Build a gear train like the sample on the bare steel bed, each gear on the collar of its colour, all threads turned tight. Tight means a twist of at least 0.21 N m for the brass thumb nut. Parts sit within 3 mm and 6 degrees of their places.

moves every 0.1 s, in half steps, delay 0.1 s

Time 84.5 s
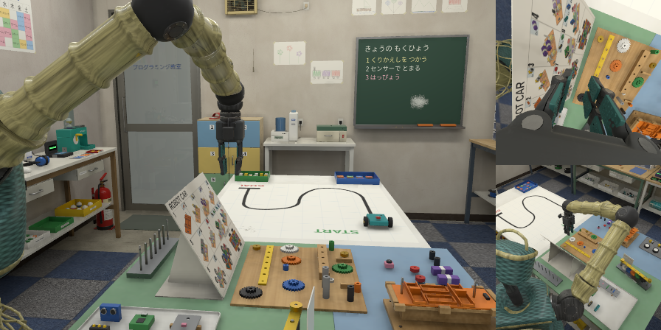C510 R489564573499600501599501489030e462467462

R607540432e520544463
R606542434e518544469
R604548434e519544474
R601552435e519544479
R600558437e519546486
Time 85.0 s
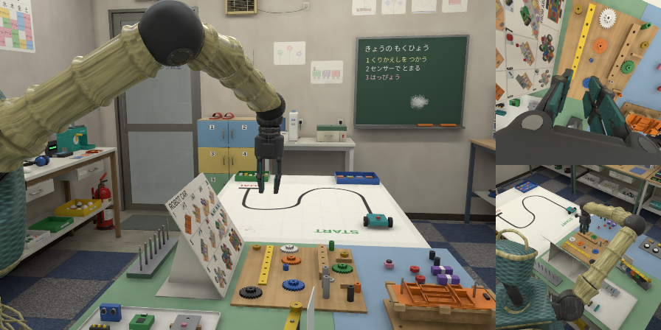C510 R517574555499600500599501489030e467479452

R596566439e520548492
R592572441e521550497
R587576445e522552503
R574578453e522550507
R559580462e519546511
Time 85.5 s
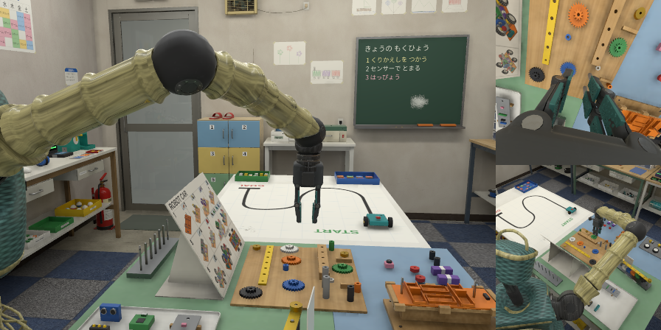C510 R542592539499600500599501489030e473492451

R538578475e517542511
R523572484e514538512
R512560493
R504550498
R499534502
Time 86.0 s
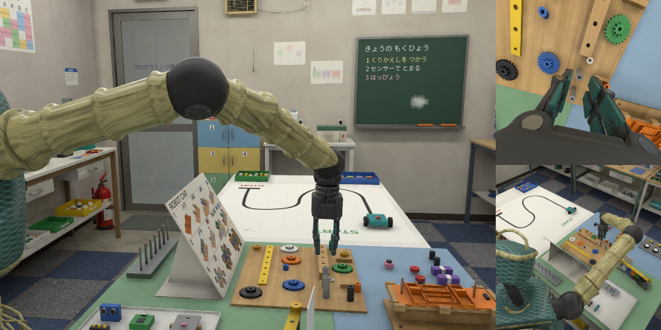C510 R553613533499600500599501489030e478504455

R497522501
R497510501
hold
hold
hold
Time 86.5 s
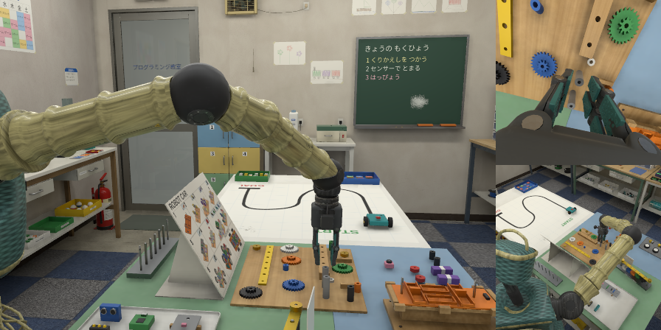C510 R552617532500600500599500489030e478505455

hold
R502514501
R502530501
R500536500
R500532500
R499526502e505518503
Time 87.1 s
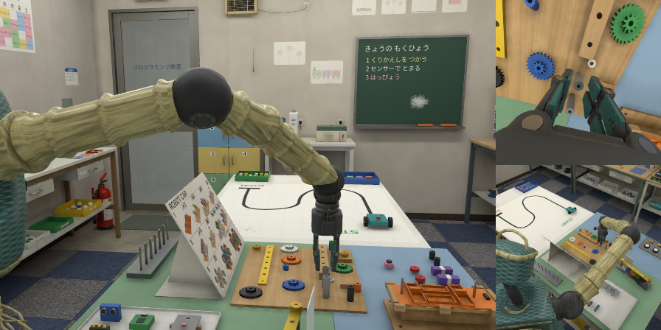C510 R553623533499600500599500489030e479507457

R497522501
R497520501
R499514502
R499508502
hold
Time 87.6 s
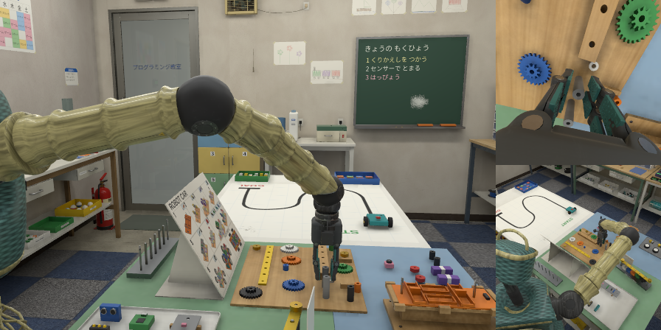C510 R553629533500600500599500489030e480511459

R498498499
R498498499500500500470
hold
hold
hold
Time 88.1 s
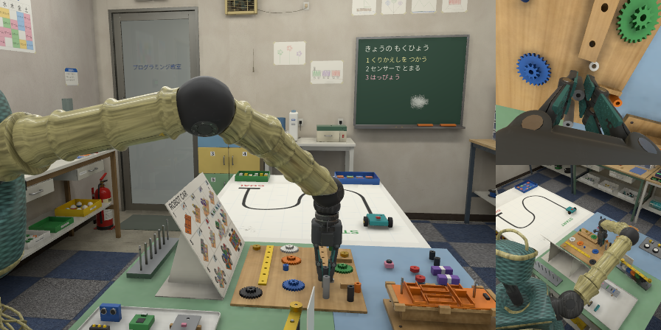C510 R553629533500600500599500489013e480511458

hold
hold
R499472502
R496446502
R482422505e484460473
R464410507e480452465
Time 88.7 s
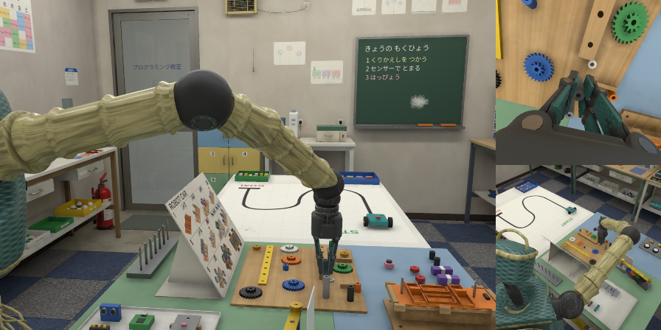C510 R552622533500600500599500489012e479508457

R442402512e474442459
R422400513e471440454
R411404515e468442455
R404408518e467446459
R399414519e468450462
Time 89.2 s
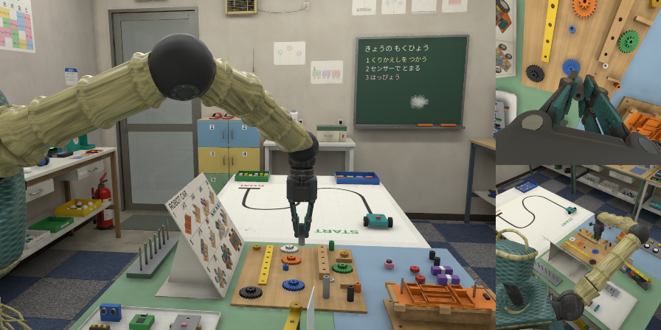C510 R531594537501600501599499489012e470490443

R396418520e468454465
R393422520e469456470
R390424521e469458475
R387428521e468458479
R386432520e471460483
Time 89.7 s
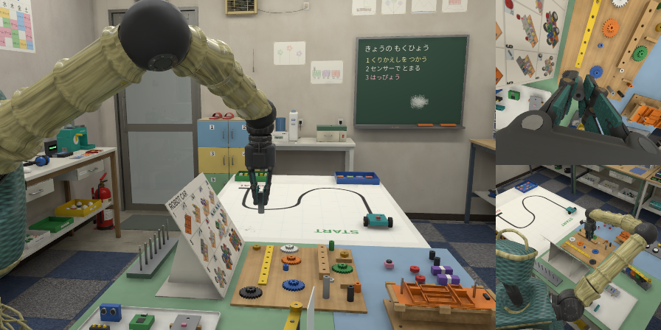C510 R505575541501600500599499489012e463480436

R385436522e472460488
R382440522e473460494
R379444523e472460498
R377450522e473458504
R375458522e473458511
